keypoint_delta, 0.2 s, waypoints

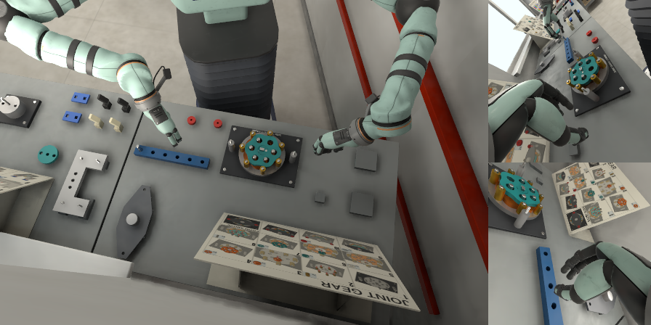R -220 825 399, 0 100 -3, 52 -2 -85, 18, tips 13 24 104, 20 55 105, 5 55 105. L 192 804 341, 0 100 0, 99 0 14, 22, tips 13 -15 104, 13 -63 105, 5 -37 63. Base. Camera 924, -3 93 36, 100 3 0

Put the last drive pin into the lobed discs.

R387524493511499505493501507t500500500m500500500 L500500500496500499504500501t500499500i500501500m500500500 B499500500
